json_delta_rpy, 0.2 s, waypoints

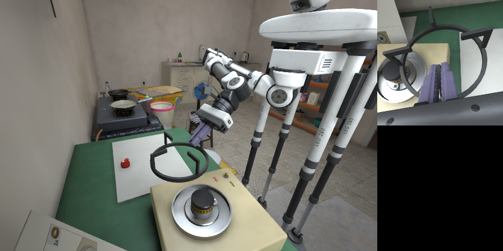R 707 59 203, 77 10 -63, 14 -99 1, 6. Base. Camera 937 440 471, -43 -79 -44, -88 47 3

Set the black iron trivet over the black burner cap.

{"arm": {"position": {"x": -0.2, "y": 31.0, "z": -1.1}, "rotation": {"roll": 0.2, "pitch": -0.4, "yaw": 9.0}, "grip": 0.00}, "base": {"forward": -0.1, "left": 0.1, "turn_left": 0.0}}
